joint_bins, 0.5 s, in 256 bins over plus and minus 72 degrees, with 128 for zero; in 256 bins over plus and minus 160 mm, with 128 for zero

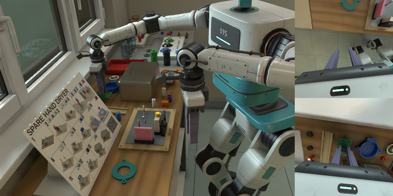R joints 78 44 -81 57 -97 85 -139, 580 -399 57, 0 0 -100, -49 -87 0, 21. L joints 113 60 -104 116 103 -91 39, 399 270 198, 0 0 -100, -26 -97 0, 40. Torso joints 313. Base. Camera 712 955 764, -22 -84 -50, -95 30 -8

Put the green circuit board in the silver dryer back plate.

139 137 132 162 132 145 153 23 128 128 128 128 128 128 128 80 128 128 128 128
